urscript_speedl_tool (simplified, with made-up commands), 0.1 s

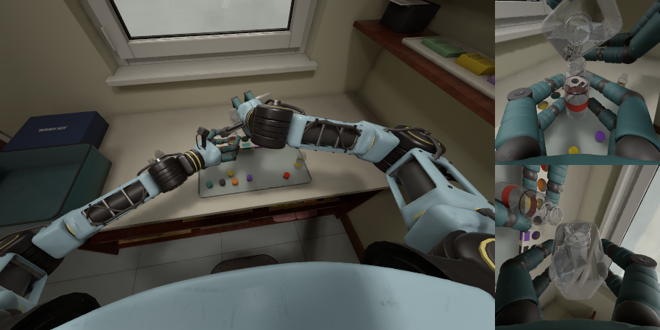R -5 326 400, -22 54 81, -36 -82 45, 50, tips 19 -33 131, 19 33 131, -19 33 131, -19 -33 131. L -49 397 362, 64 24 73, 75 0 -66, 25, tips 18 20 130, 19 -22 130, -19 -22 131, -19 20 131. Base. Head -8 56. Camera 603, 0 83 56, 100 0 0

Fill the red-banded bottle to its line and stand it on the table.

right: speedl(in_tool([0.010, -0.030, 0.025, -0.07, -0.12, -0.16]), a=5)
right: rq_move(175)
right: set_thumb([0.000, 0.000, 0.000])
right: set_index([0.000, 0.000, 0.000])
right: set_middle([0.000, 0.000, 0.000])
right: set_ring([0.000, 0.000, 0.000])
left: speedl(in_tool([0.000, 0.000, 0.000, 0.00, 0.00, 0.00]), a=5)
left: rq_move(231)
left: set_thumb([0.000, 0.000, 0.000])
left: set_index([0.000, 0.000, 0.000])
left: set_middle([0.000, 0.000, 0.000])
left: set_ring([0.000, 0.000, 0.000])
set_base([0.000, 0.000, 0.00])
set_head([0.00, 0.00])
